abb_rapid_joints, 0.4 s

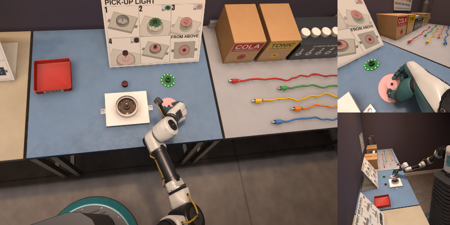R joints -7 47 98 5 -58 111, 461 -547 20, 56 10 -82, 17 -99 0, 16, tips 15 25 124, 15 67 125, 6 44 63, -11 42 56, -22 42 51. Torso joints 365. Base. Camera 82 -281 1075, 31 -22 -92, -32 -94 12
MoveAbsJ [-6.9,47.3,97.8,4.6,-58.1,111.2], vmax, fine, tool0;
g_MoveTo 15.7;
Set_thumb [15.3,25.1,124.2];
Set_index [15.1,67.2,125.3];
Set_middle [6.4,44.4,62.5];
Set_ring [-10.5,42.2,56.1];
Set_little [-22.0,41.7,51.2];
Set_torso [365.3];
Set_base [0.0,0.0,0.0];

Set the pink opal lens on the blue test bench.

MoveAbsJ [-8.6,51.5,101.1,7.7,-59.0,112.7], vmax, fine, tool0;
g_MoveTo 20.6;
Set_thumb [15.2,20.8,124.2];
Set_index [14.7,71.4,125.3];
Set_middle [6.4,44.5,62.5];
Set_ring [-10.5,42.3,56.1];
Set_little [-21.2,40.8,51.9];
